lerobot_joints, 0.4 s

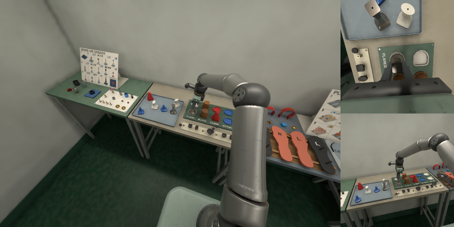R joints -3 53 26 71 -16 57 -62, 656 224 80, 1 14 -99, 100 -1 1, 26. Torso joints 539. Base. Camera 6 176 706, 63 22 -75, 33 -94 0
{"j1.pos": -2.9, "j2.pos": 53.4, "j3.pos": 26.3, "j4.pos": 71.0, "j5.pos": -16.3, "j6.pos": 56.5, "j7.pos": -62.2, "grip.pos": 24, "t1.pos": 539.0, "forward.pos": 0.0, "left.pos": 0.0, "turn_left.pos": 0.0}

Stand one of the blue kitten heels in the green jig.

{"j1.pos": -2.8, "j2.pos": 53.5, "j3.pos": 26.4, "j4.pos": 71.0, "j5.pos": -16.4, "j6.pos": 56.5, "j7.pos": -62.7, "grip.pos": 37, "t1.pos": 538.9, "forward.pos": 0.0, "left.pos": -0.2, "turn_left.pos": 0.0}
